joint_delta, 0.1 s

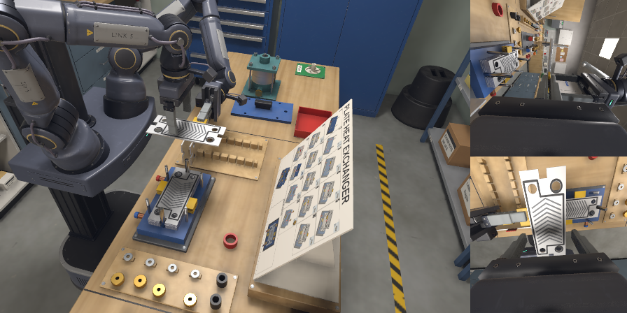R joints -7 15 26 102 -24 77 42, 379 -102 246, 0 0 -100, 0 -100 0, 92. L joints 26 48 37 114 67 48 -56, 418 -46 210, 1 -100 -1, 1 -1 100, 3. Torso joints 482. Base. Camera 668 -753 756, -15 72 -67, 97 24 4

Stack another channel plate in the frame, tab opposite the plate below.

R501500500500500499499500 L502505502501502501491497 B500500500
